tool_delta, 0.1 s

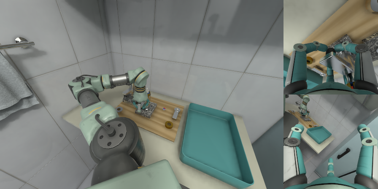R 362 170 -279, 3 7 100, 100 -7 -3, 142, tips 0 -82 147, 71 41 147, -71 41 147. L -7 475 499, 0 100 0, -82 0 57, 22, tips 0 19 132, 16 -8 131, -15 -12 132. Base. Head 72 35. Camera 575, 0 58 81, 100 -1 0

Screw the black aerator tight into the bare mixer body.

R500500500500500500500 L500500499500500530504t500501500i501500500m498500500 B500500500
